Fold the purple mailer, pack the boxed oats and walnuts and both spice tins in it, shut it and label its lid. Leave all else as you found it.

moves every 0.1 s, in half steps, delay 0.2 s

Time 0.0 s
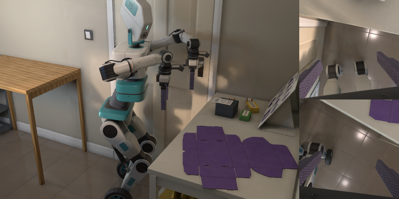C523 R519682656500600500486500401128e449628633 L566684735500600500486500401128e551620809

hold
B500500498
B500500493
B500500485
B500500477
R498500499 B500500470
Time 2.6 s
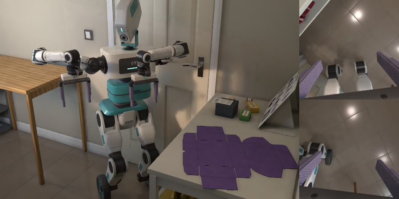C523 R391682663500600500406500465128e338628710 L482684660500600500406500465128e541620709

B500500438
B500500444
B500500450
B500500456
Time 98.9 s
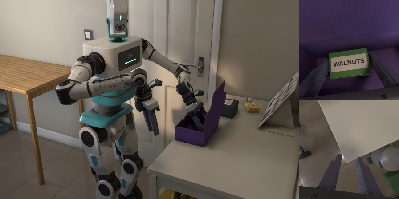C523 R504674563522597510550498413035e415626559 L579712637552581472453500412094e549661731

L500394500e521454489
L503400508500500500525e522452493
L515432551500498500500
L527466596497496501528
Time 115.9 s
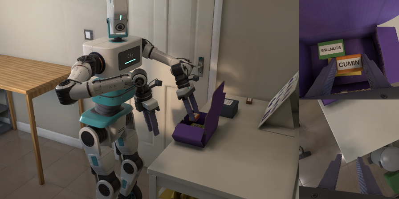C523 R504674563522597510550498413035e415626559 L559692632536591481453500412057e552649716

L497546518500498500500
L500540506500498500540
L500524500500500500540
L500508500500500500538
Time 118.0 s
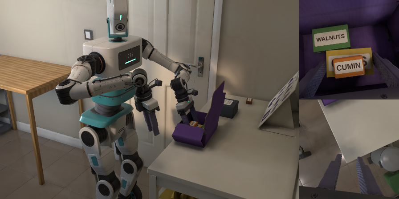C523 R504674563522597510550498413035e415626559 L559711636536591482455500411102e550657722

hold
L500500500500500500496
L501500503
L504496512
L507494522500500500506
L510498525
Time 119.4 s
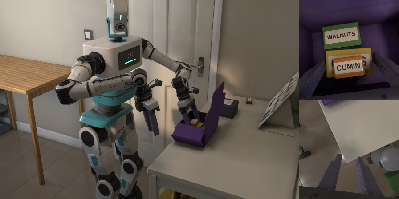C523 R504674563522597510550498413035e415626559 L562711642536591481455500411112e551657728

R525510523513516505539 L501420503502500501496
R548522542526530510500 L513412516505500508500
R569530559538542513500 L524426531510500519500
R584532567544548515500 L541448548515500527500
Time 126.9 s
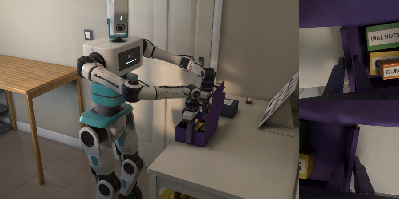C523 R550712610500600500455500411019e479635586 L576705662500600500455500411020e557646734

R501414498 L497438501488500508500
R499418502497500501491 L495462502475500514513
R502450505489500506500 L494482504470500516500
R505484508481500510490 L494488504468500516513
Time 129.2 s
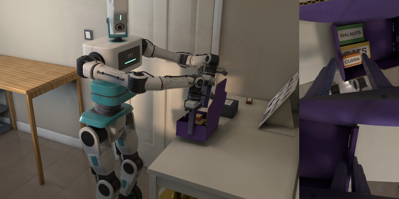C523 R550702611493599486456484412009e486628594 L574689663483592465458461418060e555648752

hold
R495516496497500501505
R495524496505500498500
R496528494508500497500e486508482
R498526495508500495500 Le501494503
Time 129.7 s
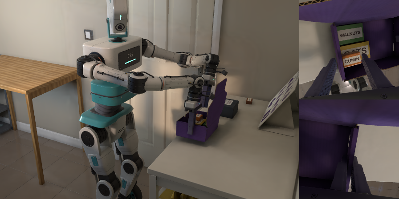C523 R550703611494599488455487411009e484630591 L574689663483592465458461418060e555647752

R497524497510500495500
R497522497511500494500
R497518497508500497500
R501514498503500499500
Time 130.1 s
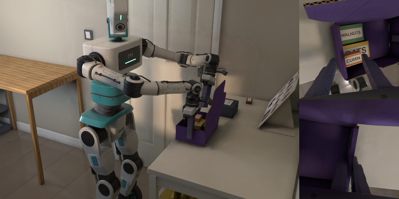C523 R550709610499600498455498411009e479632586 L574689663483592465458461418060e555647753

R501520498
R501526498
R501532498
R501536498
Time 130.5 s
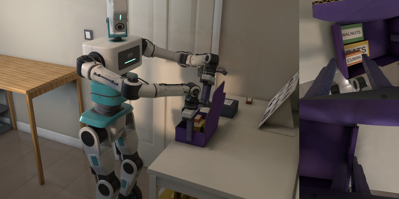C523 R550710610500600500455500411009e479633586 L574689663483592465458461418060e555647753

hold
hold
R498524499
hold
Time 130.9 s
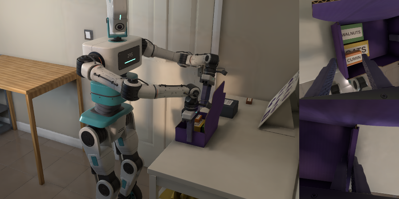C523 R550712609501600500455500411009e479634586 L574689663483592465458461418060e555647753

R498522499501500503490
R498514499
R498506499501500503512
R498504499
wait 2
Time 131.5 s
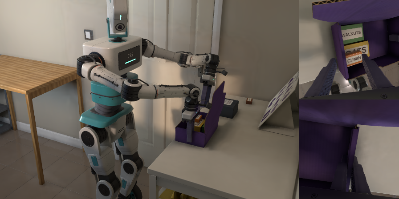C523 R550712609501600500455500411009e479634586 L574689663483592465458461418060e555647753

hold
hold
R499492502500500500500
R499462502
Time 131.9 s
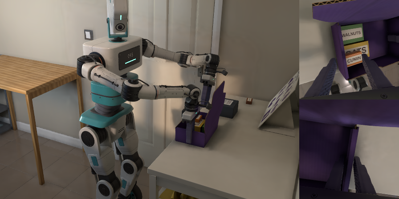C523 R550712609500600500455500411021e479634586 L574689663483592465458461418060e555647753

R500428500
R501412498
R500418500
R500450500
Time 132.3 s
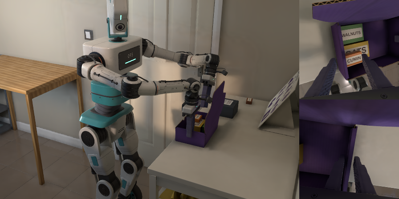C523 R550699609500600500455500411021e479628585 L574689663483592465458461418060e555647753

R500484500499500502489
R501502503489500506500
R504504506479500509479
R503504508476500512500
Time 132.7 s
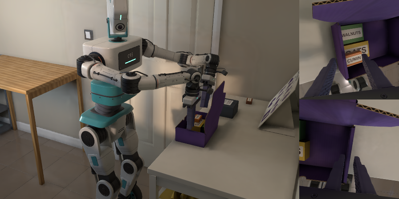C523 R550693610498600497455496411020e480625586 L574689663483592465458461418060e555647753

R502506507476500512500e536488550
R500516504
R500524500495500502500
R499528497
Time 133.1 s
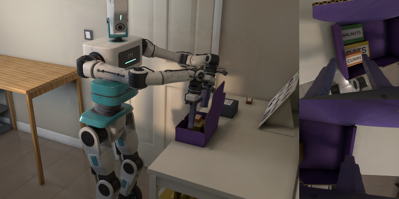C523 R550694611491598482456479413000e487623595 L574689663483592465458461418060e555647753

R501524498
R501524498
R499530497
R497536497
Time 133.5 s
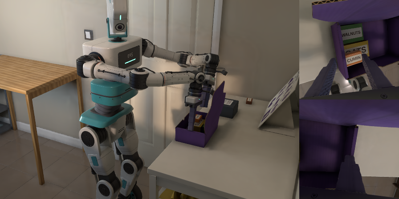C523 R550697611491598481456478413000e487625596 L574689663483592465458461418060e555647753

R497540497
R497540497
hold
hold
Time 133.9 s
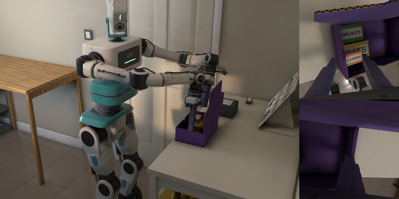C523 R550698611491598480456478413000e488625597 L573689663483592465458461418060e555647753

R497528497 L503502497500500500470
R496516499 L503502497500500500460
R498504499 L503502497502500501460
R498494499505500498500 L500500494500500500460
R498492499516500493500 L486504469498500489460
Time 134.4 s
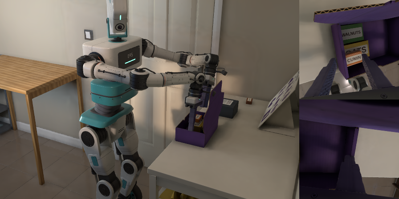C523 R550698611490598481456478413000e487625596 L574689663483592465458461418052e555647752

R497494497524500488500e466498450 L473510442496500477470
R497496492530500484500 L467514429496498473500
R498498495532500484500 L469516430495498474500
R497500497531500486500 L474528440498500478500
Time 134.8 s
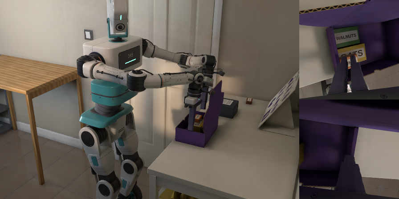C523 R550696610498600496455496411000e481625587 L569691653496593463454465418000e555648748

R498500495527500485500 L479538453498500482500
R500506496517500489500 L487550473497500490500
R499514497 L495556492
R501512503 L502546501
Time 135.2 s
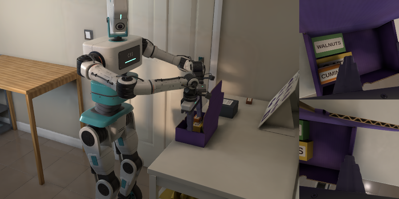C523 R549696609508599514455516412000e472630578 L565697643507592462450470419000e554653742

R500508500499500502500 L500528500
L495514490
L492504482
L489504479
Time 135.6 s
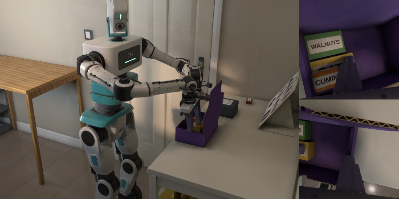C523 R549697609508598516456518412000e472630578 L565705642508592461450470419000e552656742

L489504479
L489504479
L493502480
L508490484
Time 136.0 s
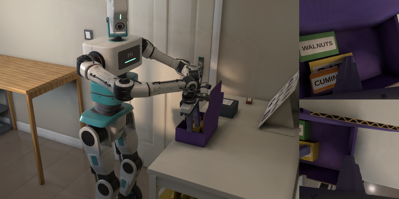C523 R549697609508598516456518412000e472630578 L562705637508592461450470419000e552656737

L528478487
L554478489
L569492493
L568506512
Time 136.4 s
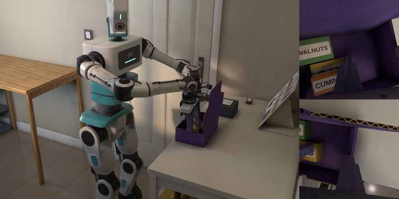C523 R549697609508598516456518412000e472630578 L566702634508592461450470419000e553654733

L554512532
L532520529e505500526
L511522511
L499516491
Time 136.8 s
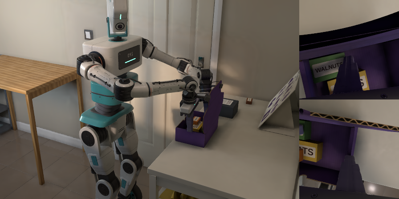C523 R549697609508598516456518412000e472631578 L579704638507592461450470419000e554653736

L493506480
L487504478
L487504478
L488504476
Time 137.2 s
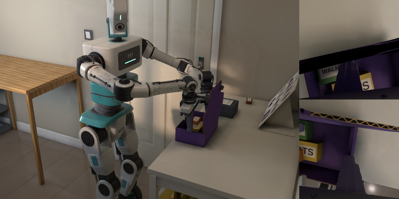C523 R549697609508598516456518412000e472631578 L578706635508592461450470419000e554653733

L489502479
L492484486
L496462500500500500515
L491446529
